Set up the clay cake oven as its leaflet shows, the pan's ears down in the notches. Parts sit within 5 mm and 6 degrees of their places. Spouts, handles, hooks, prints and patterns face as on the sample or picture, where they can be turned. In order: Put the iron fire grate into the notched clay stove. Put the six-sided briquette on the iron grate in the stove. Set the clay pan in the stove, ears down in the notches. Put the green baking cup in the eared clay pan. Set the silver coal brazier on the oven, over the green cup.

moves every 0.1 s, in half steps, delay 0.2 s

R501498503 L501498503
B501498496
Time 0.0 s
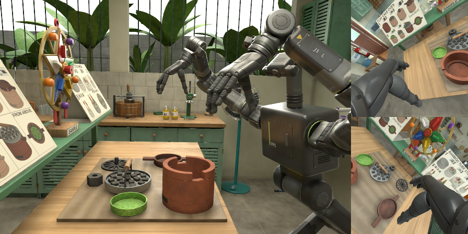C510 R498523541500600500404500471096t515488623i521606624m504606625r487607622l472604602e545515612 L536522416500600500596500529096t515512623i521394624m504394625r487393622l472396602e618522401

B503494486
B505489472
B507484459
B509479448
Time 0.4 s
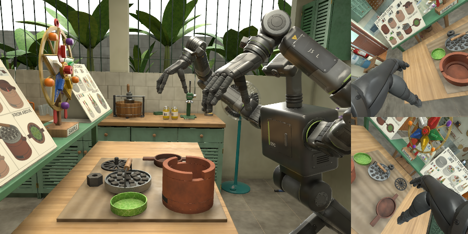C510 R498522545500600501404500474096t515488623i521606624m504606625r487607622l472604602e545515614 L532522420500600501596500526096t515512623i521394624m504394625r487393622l472396602e615522403

B511475438
L503496503 B512472431
B513470427
B513470426
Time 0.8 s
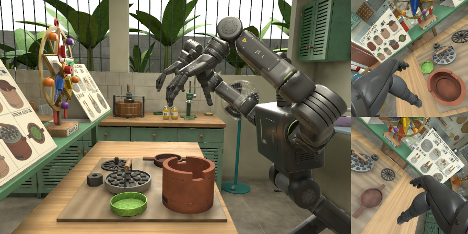C510 R495523577500600500400500490096t515488623i521606624m504606625r487607622l472604602e553515635 L508522448500600501600500510096t515512623i521394624m504394625r487393622l472396602e590522415

B512470427
B511472431
B511475439
R505496497 B509479447
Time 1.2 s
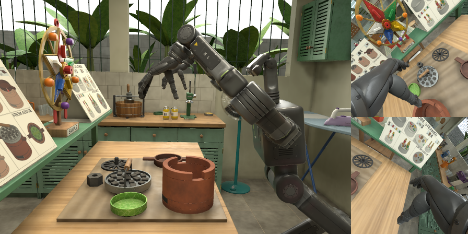C510 R501523619500600500401501513096t515488623i521606624m504606625r487607622l472604602e570515662 L485522490500600500599500488096t515512623i521394624m504394625r487393622l472396602e557522440

B507484460
B505489472
B503495486
hold
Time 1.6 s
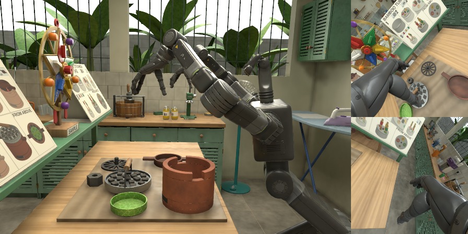C510 R510523646500600500404500527096t515488623i521606624m504606625r487607622l472604602e586515679 L475522520500600500596500473096t515512623i521394624m504394625r487393622l472396602e537522462

hold
hold
hold
hold
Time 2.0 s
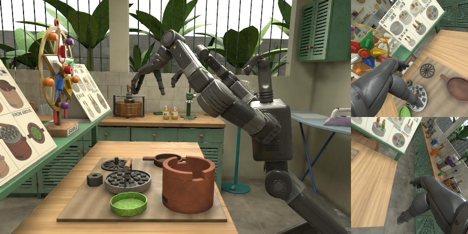C510 R511523647500600500404500528096t515488623i521606624m504606625r487607622l472604602e588514682 L474522522500600500596500472096t515512623i521394624m504394625r487393622l472396602e534522465

hold
hold
hold
hold
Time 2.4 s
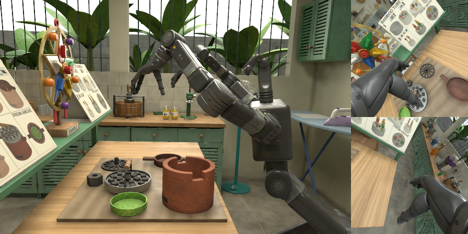C510 R511523648500600500404500528096t515488623i521606624m504606625r487607622l472604602e588515682 L474522523500600500596500472096t515512623i521394624m504394625r487393622l472396602e534522465

Lr500503501
Li501500500m501500500r500525500l501510505
Li502500500m502500500r501555484l504540505
Li502500500r502558458l507562483
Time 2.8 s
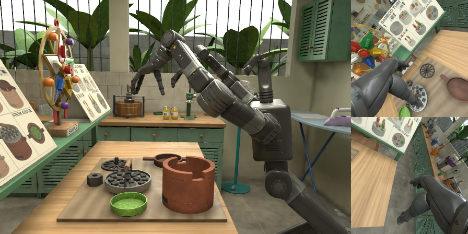C510 R511523647500600500404500528096t515488623i521606624m504606625r487607622l472604602e588515682 L474522522500600500596500472096t515512623i521394624m504394625r487396622l472396602e534522465

Lr502536447l506550456
Ll503522457
Ll500502475
Lr500500496l500500494
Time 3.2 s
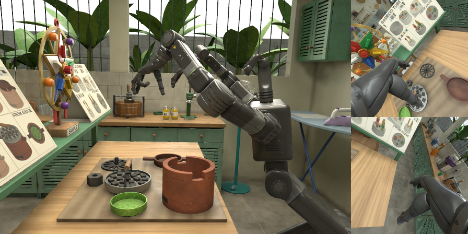C510 R511523647500600500404500528096t515488623i521606624m504606625r487607622l472604602e588515682 L474522522500600500596500472096t515512623i523394624m506394625r490460574l479462575e534522465

L502500501t500497501i500506501m500503500l500499496
L497506503t500491501i500512501m500509500
L492516506500498500500t500488501i501514501m500512500
L482534509500496500500t500488500i501512500m500512500
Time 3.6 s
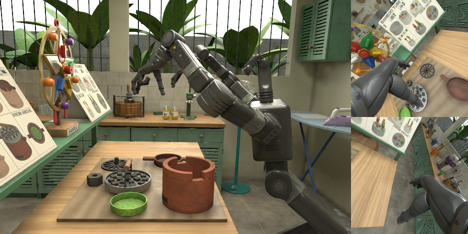C510 R511523647500600500404500528096t515488623i521606624m504606625r487607622l472604602e588515682 L474522522500600500596500472096t515512623i523396625m506395625r490460566l478462561e534522465

L471552512500496500500t500489500i500511500m500512500
L460570514500494500500t500488500i500511500m500512500
L452582518500492500500t500486500i500511500m500512500
L449590521500492500500t500488500i500512500m500512500e480530508
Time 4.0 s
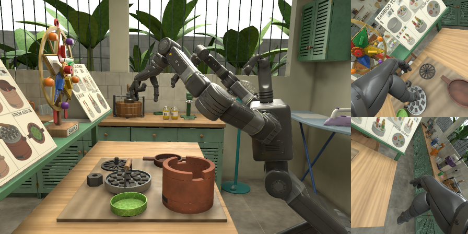C510 R511523647500600500404500528096t515488623i521606624m504606625r487607622l472604602e588515682 L469531524501600500597500474066t515495624i524415626m506412625r490460566l478461559e532525465

L448594523499492502500t500490500i500505500m500512500e482526509
L448594523499490502500t500492500i500506500m501505500
L448594523501490503500t500498500m501505500
L446594522502492501500t500497500
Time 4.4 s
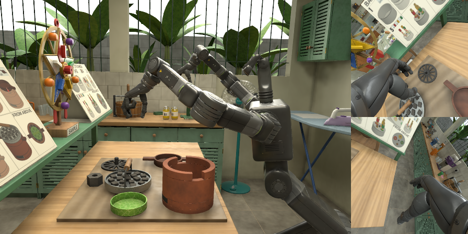C510 R511523647500600500404500528096t515488623i521606624m504606625r487607622l472604602e588515682 L458549529500600500598500480038t515480624i524427626m506427625r490460566l478461559e529530467

L447594521500492500500t500497499i500503499m500503499
L447594521500492500500t501489498i499505499m499506499r500500497l501500498
L449592521499492502500t500499500i500499500m499500500r501500500l501500500e474530534
L456586519499492502500m500498501r500500501e476526534
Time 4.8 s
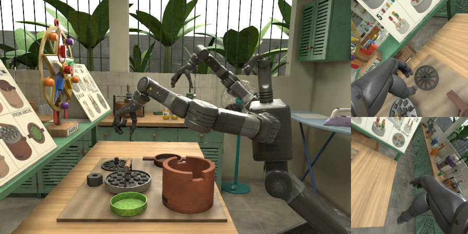C510 R511523647500600500404500528096t515488623i521606624m504606625r487607622l472604602e588514682 L447569533501600500599499486029t515476624i524432625m507431625r490460566l478461559e523537471

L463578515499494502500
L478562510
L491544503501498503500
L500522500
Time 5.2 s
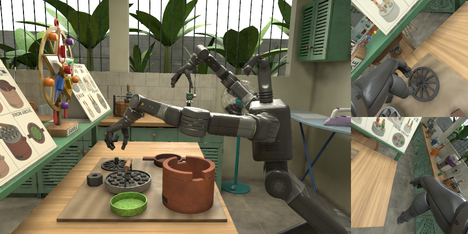C510 R511523647500600500404500528096t515488623i521606624m504606625r487607622l472604602e588515682 L438585536501600500600499490030t515475624i524430625m506430626r490460566l479461559e519543478

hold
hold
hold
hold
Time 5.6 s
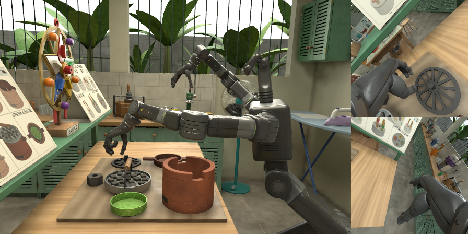C510 R511523647500600500404500528096t515488623i521606624m504606625r487607622l472604602e588514682 L437591537500600500600500491030t515476624i524430625m506430626r490460566l479461559e518546478

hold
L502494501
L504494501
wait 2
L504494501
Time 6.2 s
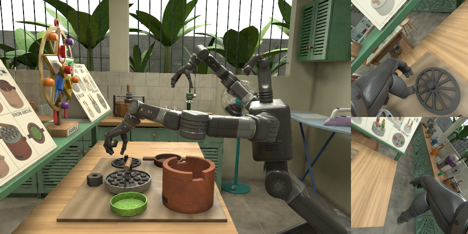C510 R511523647500600500404500528096t515488623i521606624m504606625r487607622l472604602e588515682 L437591537500600500600500491030t515476624i524430625m506430626r490460566l479461559e518546478

L510484508
L521476519500502500500
L536476537
L547488549500504500500
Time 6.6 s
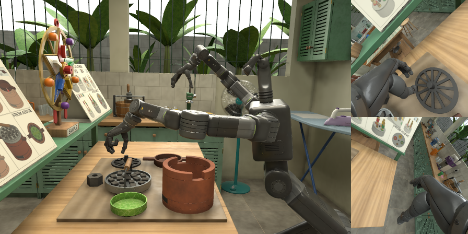C510 R511523647500600500404500528096t515488623i521606624m504606625r487607622l472604602e588515682 L438589538500600500600500491030t515476624i524430625m506430626r490460566l479461559e518546478

L538508540
L523522520e496502507
L509520505
L504508501
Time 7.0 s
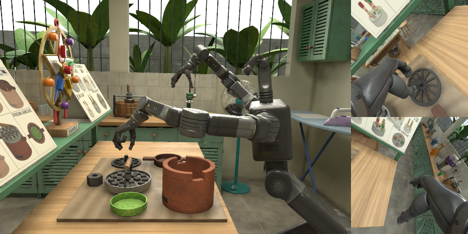C510 R511523648500600500404500528096t515488623i521606624m504606625r487607622l472604602e588515682 L445589546500600500599500489030t515476624i524430625m506430626r490460566l479461559e518545479

hold
hold
hold
L500510500
L500522500t500497500i500503500m500503500
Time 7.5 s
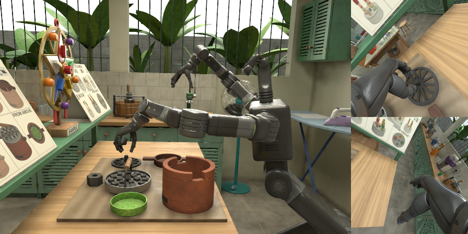C510 R511523647500600500404500528096t515488623i521606624m504606625r487607622l472604602e588514682 L446591546500600500599500489030t515476624i524430625m506430626r490460566l479461559e518545479

L503532499t500495500i500505500m500506500
L503532499i500505500
L503530499t500496500i500505500m500506500
L502524501t500496500i500505500m500506500
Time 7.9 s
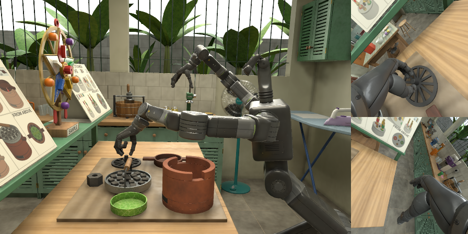C510 R511523647500600500404500528096t515488623i521606624m504606625r487607622l472604602e588514682 L446596546500600500599500489023t515472624i524434625m506434626r490460566l479461559e518547479

L502512501i500505500m500506500
Lt500496500i500505500m500506500
Lt500501500i500505500m500501499
hold
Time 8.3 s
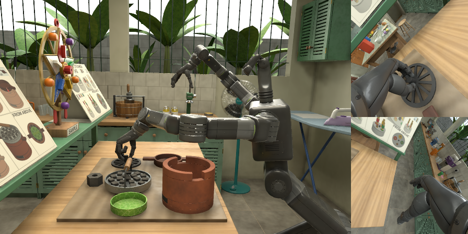C510 R511523647500600500404500528096t515488623i521606624m504606625r487607622l472604602e588514682 L446600546500600500599500489013t515469624i524440626m506441626r490460566l479461559e517549479

Lt500493498i499503499m500505498r500500499
Lt501486496i499504498m500507498r500500497l500500497
Lt501487497
Lt501487496i499504498m499506497r500500497
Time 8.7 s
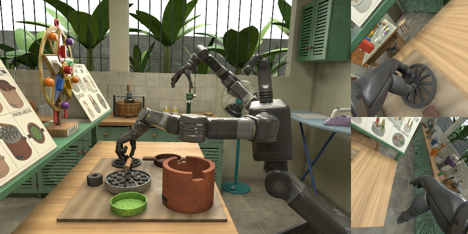C510 R511523647500600500404500528096t515488623i521606624m504606625r487607622l472604602e588514682 L446600546500600500599500489011t515469624i524442626m507442625r490460566l479461559e517549479

Li499505498r500500497l501499498
L500488500l501499498
L500470500r500500497l501499498
L503444497m500507497l500500498
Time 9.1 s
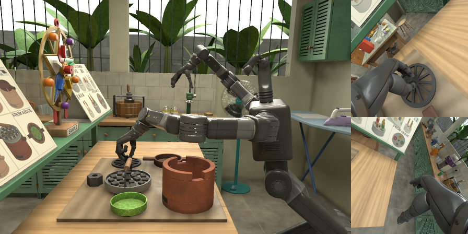C510 R511523647500600500404500528096t515488623i521606624m504606625r487607622l472604602e588514682 L446600546500600500599500489010t515467624i524442625m506442625r490460562l479460556e517549479

L509418490t501486496i498506498m500508497r500499497l500500498e506464496
L523406474t501484495i498507497m500509496l500500498e516462478
L540408454500502500500t501483495r500499498l500499498e529466455
L552420437r500499498e539478439
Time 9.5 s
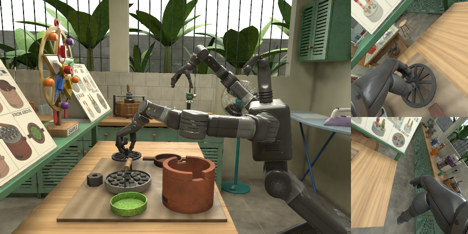C510 R510523647500600500404500528096t515488623i521606624m504606625r487607622l472604602e589514682 L446592545500600500599500489010t516467624i524442625m506442625r490460559l479459553e518546478

L557430428500502500500l500499499e544480436
L560440425
L564446420500504500500r500499499
L569458417
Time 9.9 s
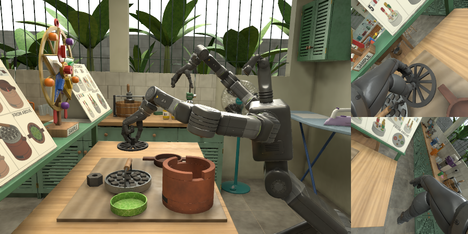C510 R511523647500600500404500528096t515488623i521606624m504606625r487607622l472604602e589515682 L457575532499600500599501488010t516467624i523442625m507442626r490459557l478458551e525540467

L570466415499504497500
L570470415
L570474415
L570474414500502500500
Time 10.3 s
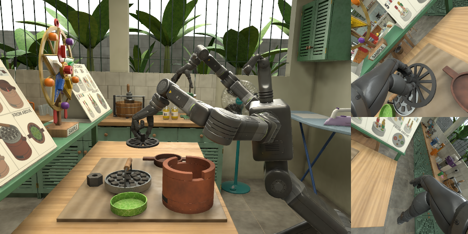C510 R511523647500600500404500528096t515488623i521606624m504606625r487607622l472604602e588514682 L470567515500600500599500485010t516467624i523442625m507442626r490458556l478458551e538542453

L570476414500504500500
L570478414
L570484414
L570488414498504499500
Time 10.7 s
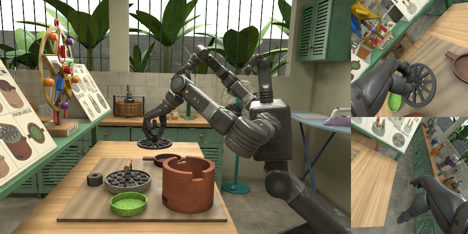C510 R511523647500600500404500528096t515488623i521606624m504606625r487607622l472604602e588514682 L482563500499600500599501484010t516467624i523442625m507442626r490458556l478458551e553547441

L572492414
L572494414501504498500t500484494i499507498m499510495r499499500e578546479
L572496414e573552488
L569496417500502500500e568552493
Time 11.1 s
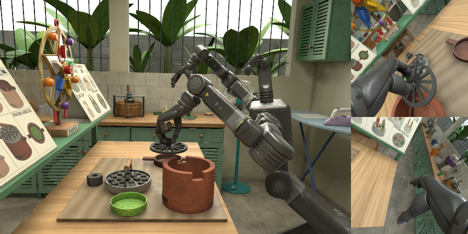C510 R511523647500600500404500528096t515488623i521606624m504606625r487607622l472604602e588514682 L498562480499600500598501482010t516467624i524442625m507442626r490458556l478458551e570555434

L563494424498502499500e561542495
L551502439e549532499
L534516461499502497500e535530501
L516516484e527518500
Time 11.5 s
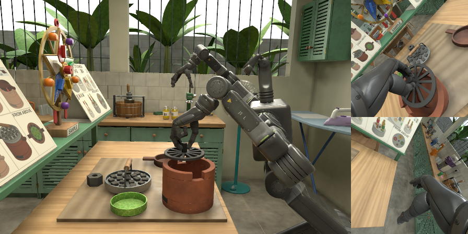C510 R511522647500600500404500528096t515488623i521606624m504606625r487607622l472604602e588514681 L511562463499600500598501480009t516467624i524442625m506443625r490457556l478458551e584565432

Le513506500
hold
hold
hold
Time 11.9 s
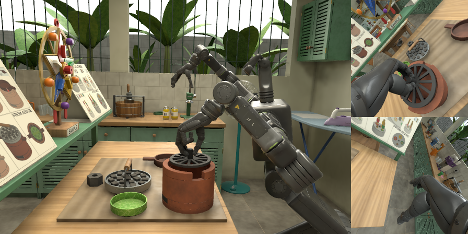C510 R511523647500600500404500528096t515488623i521606624m504606625r487607622l472604602e588514682 L514565460500600500598500479009t516467624i524442625m506443625r490457556l478458551e590569432

hold
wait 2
L499496502
hold
hold
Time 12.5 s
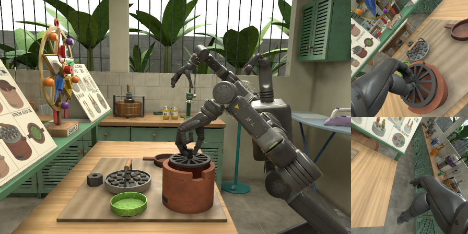C510 R511523647500600500404500528096t515488623i521606624m504606625r487607622l472604602e588514682 L514565460500600500598500479009t516467624i524442625m506443625r490457556l478458551e590568432

hold
L501496503501504504500
L501498503502510507500
L502504501502510507500
L502510501501508504500
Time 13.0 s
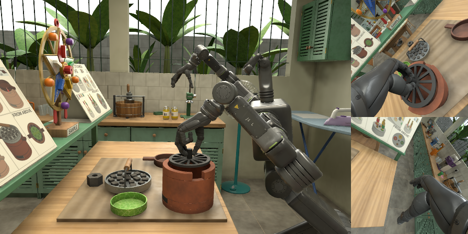C510 R511523647500600500404500528096t515488623i521606624m504606625r487607622l472604602e588514682 L514565460500600500598500479009t516467624i524442625m506443625r490457556l478458551e590569432

L503520503
L501526503
L501534503e522520503
L502540501e526520504
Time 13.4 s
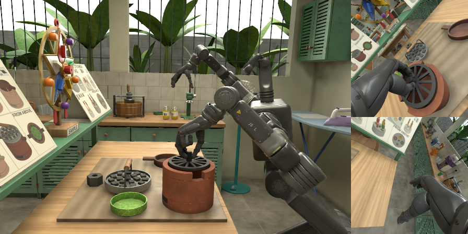C510 R511523647500600500404500528096t515488623i521606624m504606625r487607622l472604602e588514682 L513568460496600501596504473009t516467624i524442625m506443625r490457556l478458551e593571432

L501544503e528520505
L501544503e530518505
L501546503e527520507
L501544503e527520507
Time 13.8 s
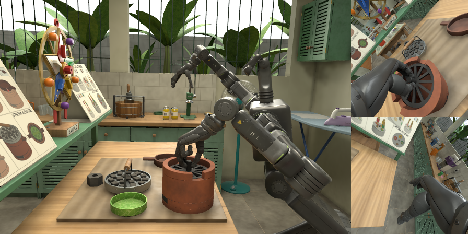C510 R511523647500600500404500528096t515488623i521606624m504606625r487607622l472604602e588515682 L513576460496600501596504473009t516467624i524442625m506443625r490457556l478458551e598574433

L502542501t499485495m499511494
L501540503
L501530503
L501518503
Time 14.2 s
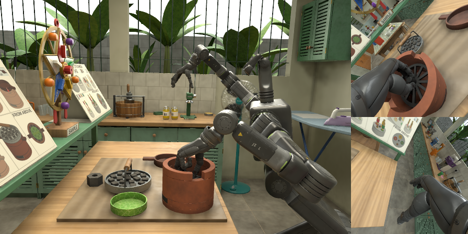C510 R511523647500600500404500528096t515488623i521606624m504606625r487607622l472604602e588514682 L513587460496600501596504473009t516467624i524442625m506443625r490457556l478458551e603578435

L502506501
hold
hold
Lt500492498i499503499m500505498
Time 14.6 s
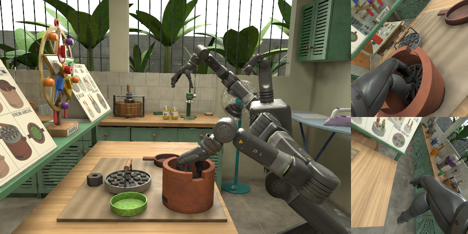C510 R511523647500600500404500528096t515488623i521606624m504606625r487607622l472604602e588514682 L514592460496600501596504473009t515467624i524442625m506443625r490457556l478458551e606578435

Lt500499500i500501500m500501500
Lt500501500i500499500m500499500
Lt500501500i500498500m500498500
Lt500502500i500498500
Lt500502500i500497500m500497500
Lt500504500i500496500m500496500
L499494502t500502500m500495500r500501501l500501501
L499480502r500500503l500500503
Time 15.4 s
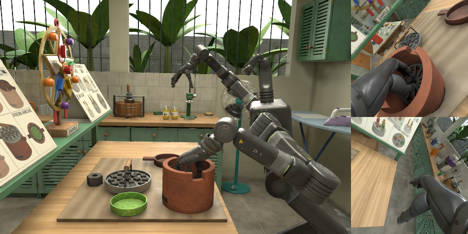C510 R511523647500600500404500528096t515488623i521606624m504606625r487607622l472604602e588514682 L514591460496600501596504473016t515470624i524439626m506440626r490457556l478458551e606578435

L501460503i500499500r500501504l500501504
L501434503499500497500m501499500r501503504l501503504e463482490
L499412502499500496500r501502504l501502504e443474488
L492398504499498496500r500502504l501501503e431460486
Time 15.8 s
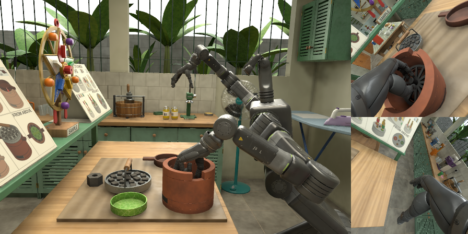C510 R511523647500600500404500528096t515488623i521606624m504606625r487607622l472604602e588514682 L513588460496600501596504473022t515472624i524435626m506435626r490458559l478459554e604577435

L479400508499494496500t500502500i500497500m500497500r500500502e427448487
L447428521499484496500t500508500i500491500m500492500r500500502l500500502e416442492
L414462531499474497500t500513500i500486500m500487500r500500502
L395488537498468499500t500517500i500484500m500484500r500500502
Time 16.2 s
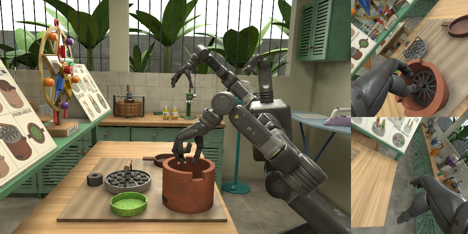C510 R511523647500600500404500528096t515488623i521606624m504606625r487607622l472604602e588515681 L512570460499600501597501475023t515472624i524434626m507434626r490461564l479461558e592570432

L393500539500466500500t500513500i500488500m500487500
L393504539499466502500r500499501
L393506537499466502500
L393510537499466502500
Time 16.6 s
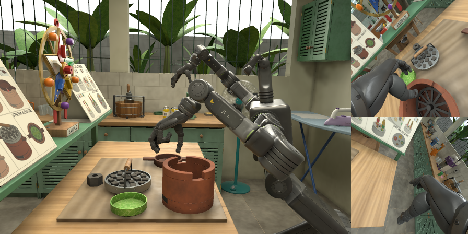C510 R511523647500600500404500528096t515488623i521606624m504606625r487607622l472604602e588515681 L493565466501600501600499495057t515489625i524417626m507417626r490460566l478461559e574558433

L393512537499464502500
L391516536497464501500e410460551
L394516535497466501500e411462559
L394516535499466502500e409466565
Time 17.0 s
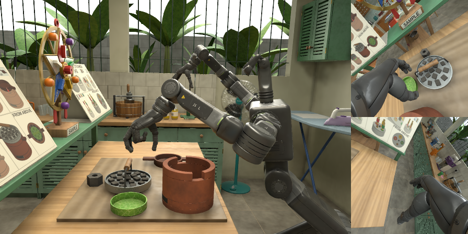C510 R511523647500600500404500528096t515488623i521606624m504606625r487607622l472604602e588515681 L474567473501600501599499515063t515492625i524415626m507414626r490460566l478461559e556550439

L396520535499466502500e411474574
L394518535499466502500e413476587
L397520532499466504500
L406536530499468504500
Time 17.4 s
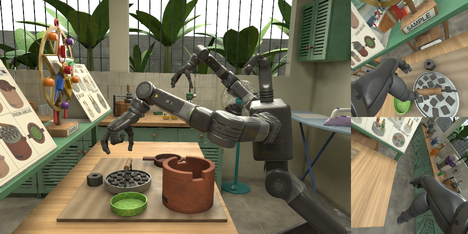C510 R511523647500600500404500528096t515488623i521606624m504606625r487607622l472604602e588514682 L449571481501600501591499541063t515492625i524415626m507414626r490460566l478461559e538543452

L422558525497474501500
L453574514497484501500
L480580504
L497564495499498502500
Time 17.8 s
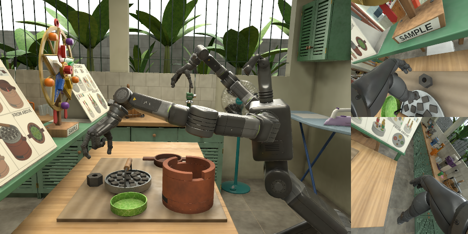C510 R511523647500600500404500528096t515488623i521606624m504606625r487607622l472604602e588514682 L430578487501600501580499559063t515492625i524415626m507414626r490460566l478461559e522542471

L501542496
L503518499
hold
hold
